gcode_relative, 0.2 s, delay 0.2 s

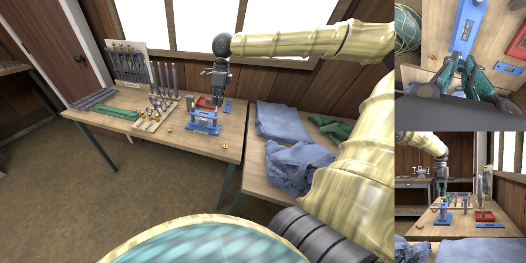R 626 -333 189, 0 0 -100, 76 -65 0, 17. Base. Head -21 42. Camera 128 -31 513, 69 -27 -67, -37 -93 0

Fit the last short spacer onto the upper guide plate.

G91 G1 X0.0 Y0.0 Z0.0 A0.0 B0.0 C0.0 S7.8
